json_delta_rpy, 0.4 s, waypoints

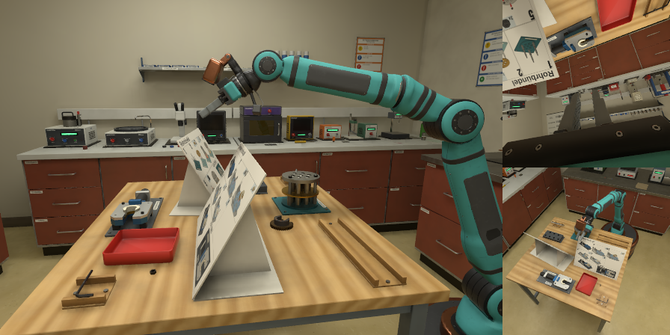R 878 447 1212, 72 39 -57, -48 88 0, 21. Base. Camera 291 1150 1262, 50 -83 -23, -85 -52 0

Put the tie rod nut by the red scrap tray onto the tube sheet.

{"arm": {"position": {"x": 0.2, "y": 0.1, "z": -0.2}}, "base": {"forward": -51.0, "left": 120.9, "turn_left": -6.2}}
